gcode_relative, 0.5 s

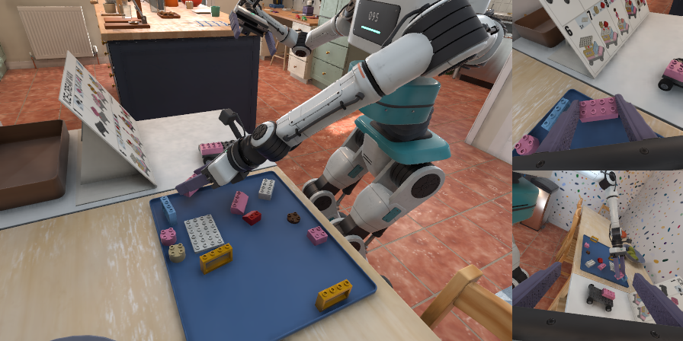R 426 -212 1033, 2 95 -31, 91 11 40, 128. L 662 219 801, 61 -46 -64, -60 -80 0, 62. Camera 642 804 1233, -19 -80 -57, -98 20 5

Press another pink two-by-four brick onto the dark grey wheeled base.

T2 G91 G1 X-22.3 Y-87.2 Z28.7 A0.4 B0.2 C-18.5 S52.5
